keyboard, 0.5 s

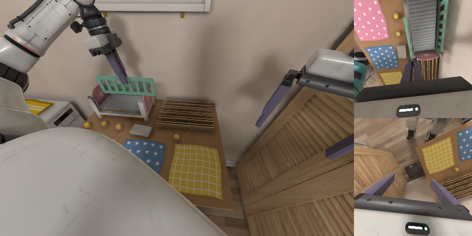R 271 224 165, -1 100 0, -79 -1 62, 128. L -219 243 463, 18 98 -2, 11 0 99, 6. Base. Head 38 45. Camera 477, 0 71 70, 100 0 0

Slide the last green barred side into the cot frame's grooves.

L> a38 w4 e1 x5
